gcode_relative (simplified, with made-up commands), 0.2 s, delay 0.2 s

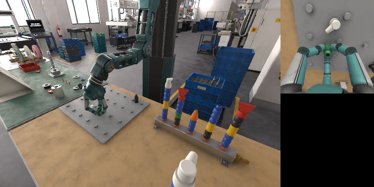R 469 -100 35, 0 0 -100, -86 51 0, 16, tips 0 -15 152, 15 9 152, -14 8 152. Base. Camera 815 308 438, -76 -38 -52, -45 89 -1

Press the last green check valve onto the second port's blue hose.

G91 G1 X3.6 Y42.5 Z19.1 A-0.1 B-0.2 C1.6 S1.2
M100 (thumb) 0.0 1.2 -0.7
M100 (index) -1.6 -0.6 -1.2
M100 (middle) 1.6 -1.1 -1.2
